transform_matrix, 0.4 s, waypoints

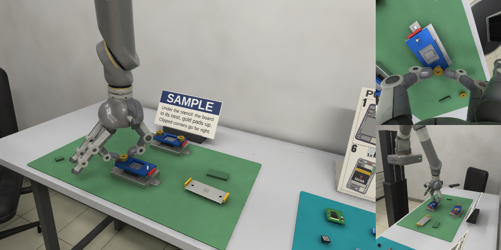R 482 -97 873, 0 0 -100, -90 43 0, 22, tips 0 -24 158, 30 124 157, 0 22 160, -30 121 160. Camera 59 -571 1254, 77 49 -41, 56 -83 6
matrix: -0.426 -0.905 -0.004 0.482 -0.905 0.426 0.000 -0.097 0.002 0.004 -1.000 0.873; gripper: 0.022; thumb: 0.000 -0.024 0.158; index: 0.030 0.124 0.157; middle: 0.000 0.022 0.160; ring: -0.030 0.121 0.160

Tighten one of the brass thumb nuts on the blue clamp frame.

matrix: -0.424 -0.906 0.001 0.483 -0.906 0.424 0.000 -0.097 0.000 -0.001 -1.000 0.873; gripper: 0.014; thumb: 0.000 -0.019 0.158; index: 0.030 0.125 0.157; middle: 0.000 0.017 0.160; ring: -0.030 0.124 0.157
